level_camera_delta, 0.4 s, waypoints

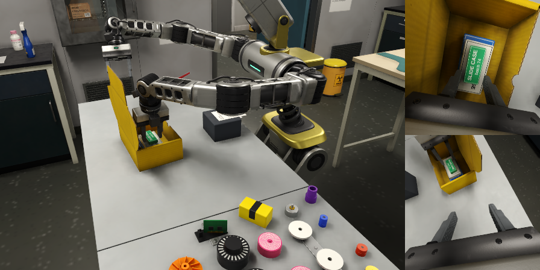R -340 434 1214, 14 81 -57, -97 1 -22, 68. L -190 562 950, -9 98 19, 89 0 46, 46. Base. Camera 623, -1 51 86, 100 2 0

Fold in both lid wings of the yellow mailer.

R499495478500500500500 L522440464501500501494 B500500500
